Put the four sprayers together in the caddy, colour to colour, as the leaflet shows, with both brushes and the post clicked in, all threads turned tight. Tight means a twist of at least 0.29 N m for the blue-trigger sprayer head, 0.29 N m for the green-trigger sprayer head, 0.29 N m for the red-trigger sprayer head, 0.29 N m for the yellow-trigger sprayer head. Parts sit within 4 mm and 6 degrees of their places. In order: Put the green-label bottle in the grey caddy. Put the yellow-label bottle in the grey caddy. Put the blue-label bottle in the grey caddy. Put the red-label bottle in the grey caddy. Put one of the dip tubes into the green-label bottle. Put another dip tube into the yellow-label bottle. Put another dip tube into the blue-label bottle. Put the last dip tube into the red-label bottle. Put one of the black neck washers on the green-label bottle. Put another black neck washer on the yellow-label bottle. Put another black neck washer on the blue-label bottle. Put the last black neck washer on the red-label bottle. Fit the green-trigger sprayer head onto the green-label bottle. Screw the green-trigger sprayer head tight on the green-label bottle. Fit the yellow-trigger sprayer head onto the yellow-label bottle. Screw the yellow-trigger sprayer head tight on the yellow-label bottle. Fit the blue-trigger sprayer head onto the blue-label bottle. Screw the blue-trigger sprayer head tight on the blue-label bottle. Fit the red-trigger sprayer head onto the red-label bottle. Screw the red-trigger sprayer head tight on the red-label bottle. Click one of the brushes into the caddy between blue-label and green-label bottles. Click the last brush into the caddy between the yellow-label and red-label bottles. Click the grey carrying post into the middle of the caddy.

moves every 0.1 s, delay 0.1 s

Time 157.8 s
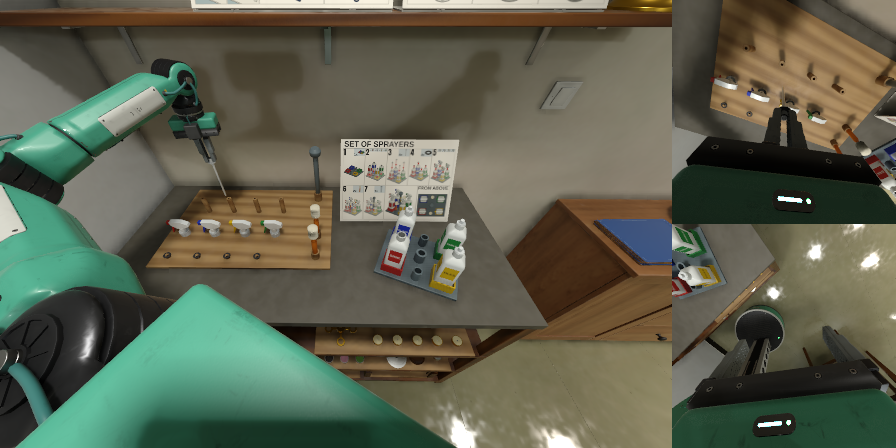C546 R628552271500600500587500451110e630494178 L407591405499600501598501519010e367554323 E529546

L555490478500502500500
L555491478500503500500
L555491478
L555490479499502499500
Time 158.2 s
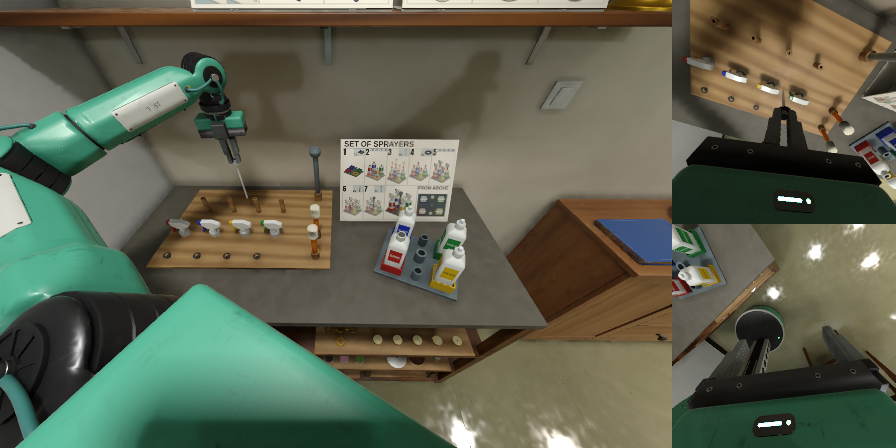C546 R628552271500600500587500451110e629494178 L429587396499600501599501516010e370550328 E529546

L556490478499503499500
L554491479500503499500
L555490478500503500500e525482521
L554490478500502500500
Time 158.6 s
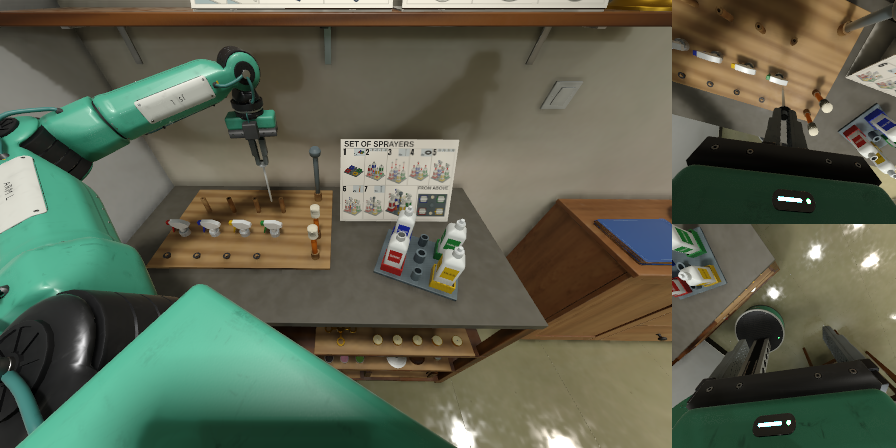C546 R628552271500600500587500451110e629494178 L452583388500600500599500512010e378546335 E529546

L554490479500502500500
L555493479500502499500
L556494478500503499500e537483522
L554497478e539482520
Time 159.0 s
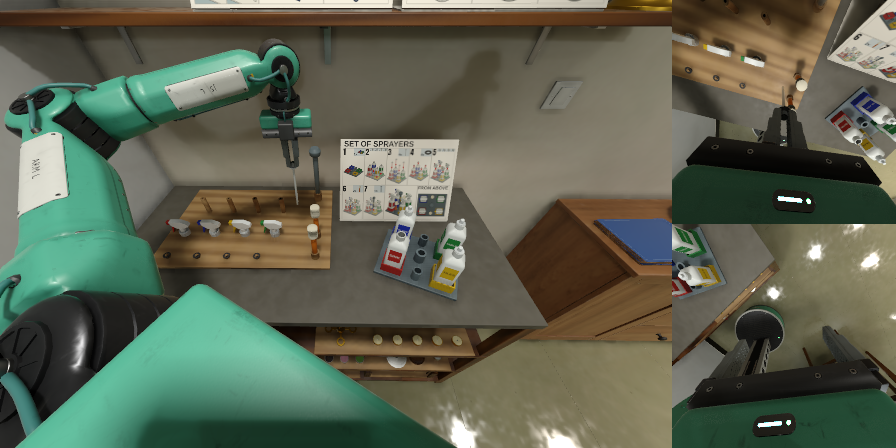C546 R628552271500600500587500451110e629494178 L475579379500600500600500509010e391539345 E529546

L554498479500502500500
L554499479500503499500
L555499478500503499500
L554500478500502499500e549488515
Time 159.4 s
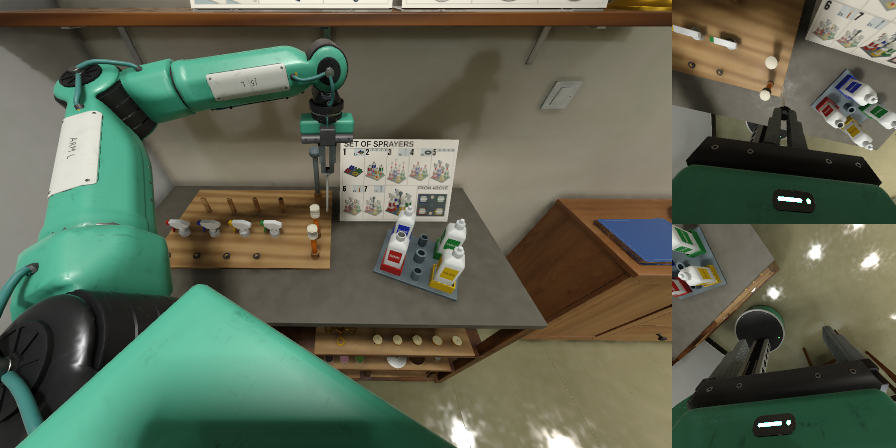C546 R628552271500600500587500451110e629494178 L498579371499600500600500505010e408532352 E529546

L554499479500502500500e551487512
L551499480500502500500e548489509
L547499481500503499500
L542499483
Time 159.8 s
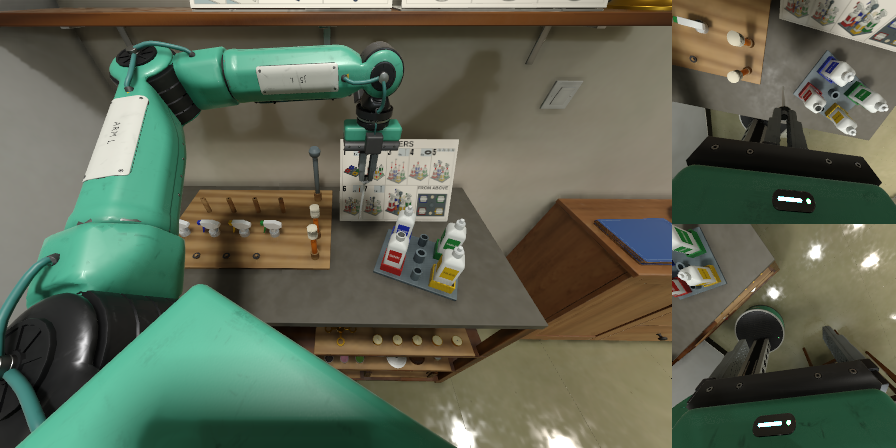C546 R627552271500600500587500451110e629494178 L520579362499600500600501502010e428527357 E529546

L538500484500502499500
L533499487
L529499488500501500500
L523499490500501500500e526496499
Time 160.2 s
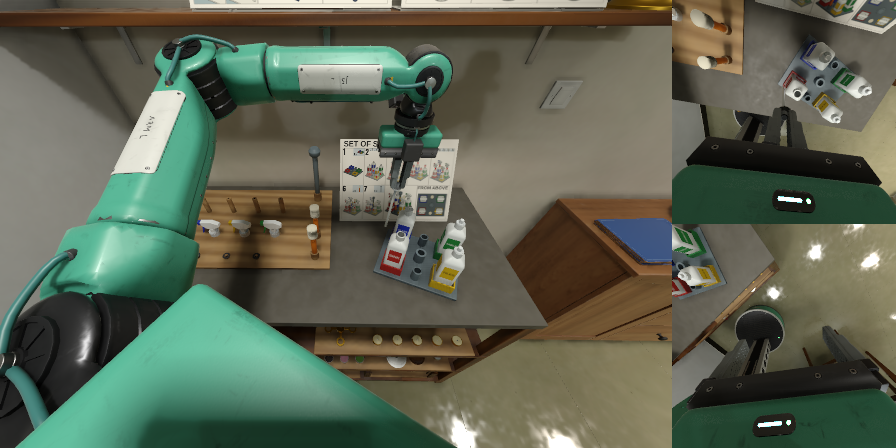C546 R627552271500600500587500451110e629494178 L537579356500600500600500500010e444525359 E529546

L518500492e520496498
L510499495501501499500
L503499498
L499499499
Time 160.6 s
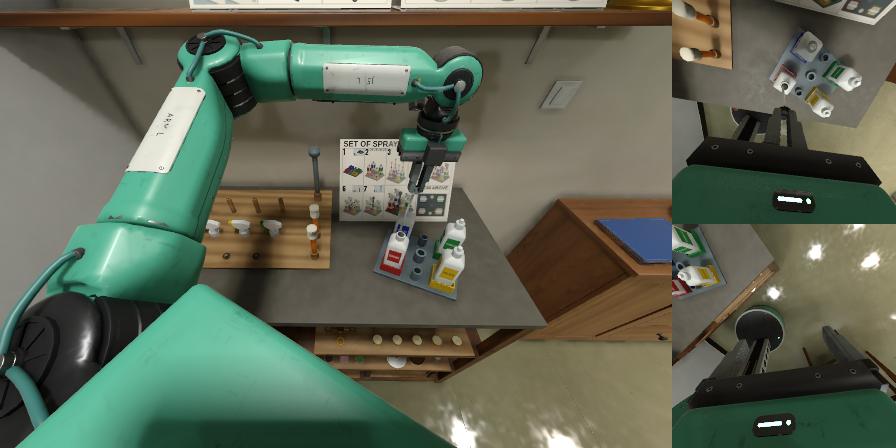C546 R627552271500600500587500451110e629494178 L545579353500600500600500498010e453524358 E529546

hold
hold
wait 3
L498499500
L497499500
